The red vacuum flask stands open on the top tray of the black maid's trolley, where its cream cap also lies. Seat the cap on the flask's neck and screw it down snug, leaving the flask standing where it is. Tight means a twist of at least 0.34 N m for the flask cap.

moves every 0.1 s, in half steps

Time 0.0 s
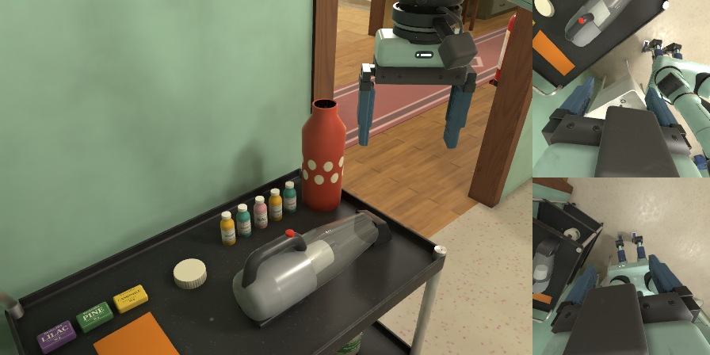C534 R647586422500600500599500487094e682559364 L543574369500600500599500487094e601550338

hold
R500492500e504494502 L500494500e491494484
R500476503e509474506 L501478502e477482465
R501456504e519450509 L501460504e466466453
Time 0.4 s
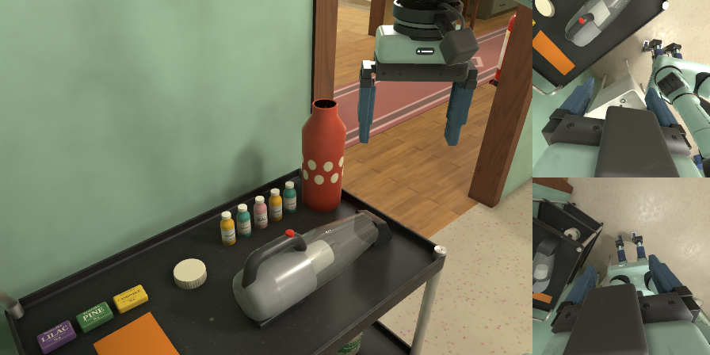C534 R647584421500600500599500487094e683558364 L543572369500600500599500487094e600549336

R500444507502500499500e526430509 L501448504502500499500e462456453
R502448506e531424510 L501448504e464456459
R501462502500500500500e529438506 L500460503500500500500e466470465
R499482496498500501500e523464505 L498478497498500501500e470488472
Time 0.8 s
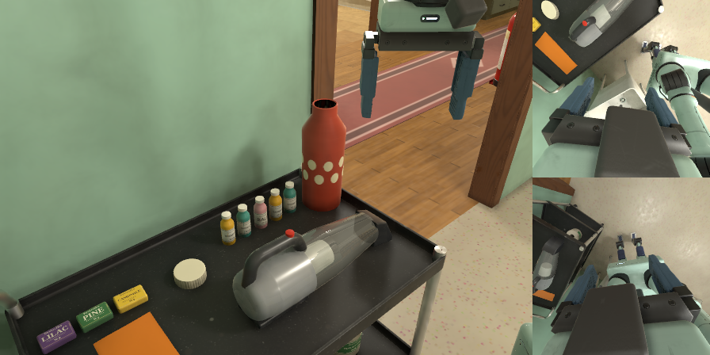C534 R647576423500600501599500487094e687547366 L543564370500600501599500487094e594543329

hold
hold
R498498494
hold
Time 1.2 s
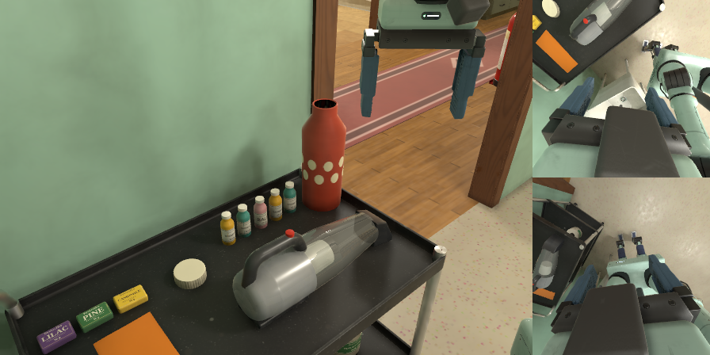C534 R646576421500600500599500487094e688545366 L543563369500600500599500487094e592542326

hold
L483516510502498499500
L463536514504496499500
L437562525509492499500
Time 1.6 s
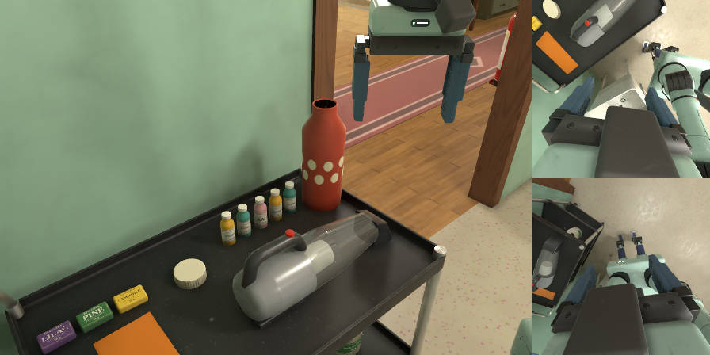C534 R647576422500600500599500487094e688545366 L540567370500600501599500488094e591542327

L418578533512488499500
L406590540512486499500
L400594542512486499500
L397596541513486501500
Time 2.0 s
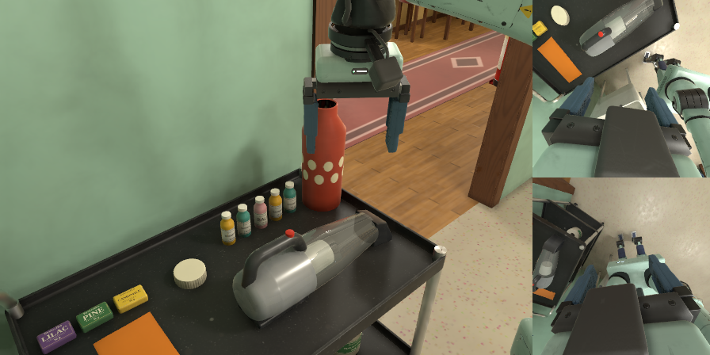C534 R647576422500600500599500487094e688545366 L525581377501600508600499496094e586543331

L396596540513484501500
L396598540514484502500
L396598540514484502500
L397596541514484502500
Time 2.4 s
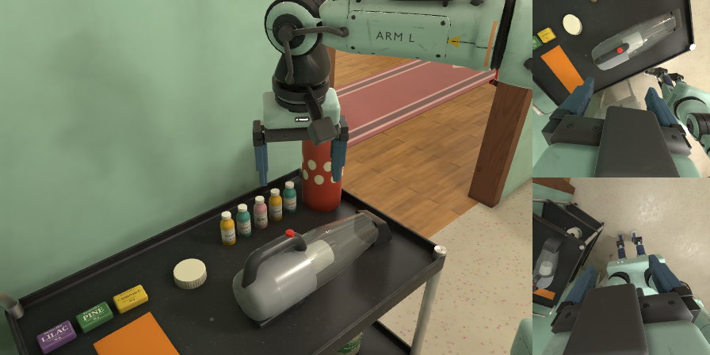C534 R647576422500600500599500487094e688545366 L509596383501599515600499504094e578544342

L396596540512484504500
L394594541512484504500
L394596541512486504500
L393596539513486505500
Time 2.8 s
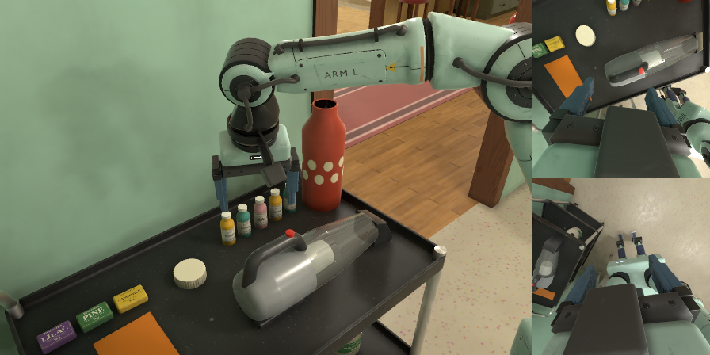C534 R647576422500600500599500487094e688545366 L493611390499598521599499512094e569549362

L393600539513486505500
L396602537513484505500
L398606536515484504500
L402610535515484504500
